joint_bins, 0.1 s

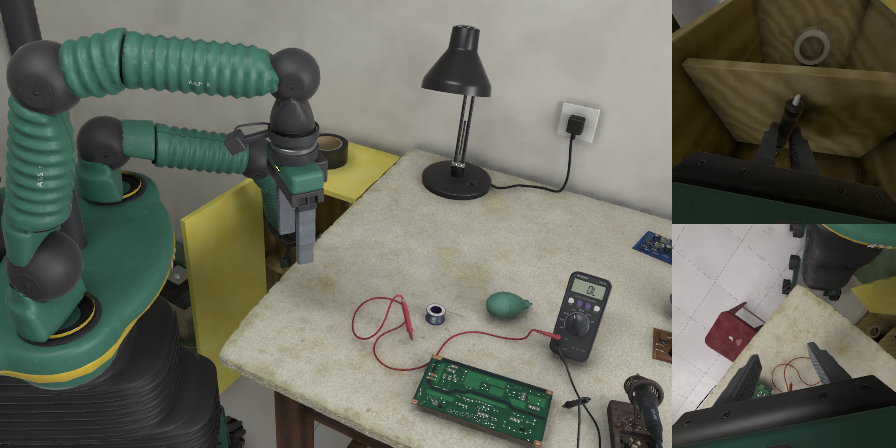R joints 14 6 15 90 -1 84 -20, 443 -200 1018, 0 0 -100, -35 94 0, 70. L joints 14 99 -27 74 1 -25 43, 509 551 416, 44 47 -77, -73 69 0, 18. Torso joints 472. Base. Camera 458 -1050 1629, 4 82 -56, 100 -4 2

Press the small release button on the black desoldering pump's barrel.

128 128 128 128 128 128 128 161 129 131 127 123 130 129 128 0 128 128 128 128
